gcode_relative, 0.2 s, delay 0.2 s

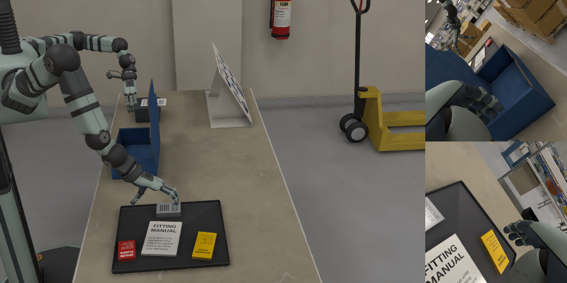R 402 -537 127, 1 -7 -100, 97 -25 3, 81, tips 13 -26 94, 18 104 94, 3 105 96, -11 105 93. L 441 119 140, -2 -13 -99, 11 98 -14, 40, tips 13 -13 104, 18 -66 105, 4 -65 105, -11 -66 103. Base. Camera 223 -1633 975, 27 82 -50, 95 -32 -1

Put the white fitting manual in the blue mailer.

T1 G91 G1 X0.8 Y-0.5 Z0.0 A0.1 B-0.2 C-0.1 S80.6
T2 G91 G1 X0.0 Y0.0 Z0.0 A0.0 B0.0 C0.0 S40.0
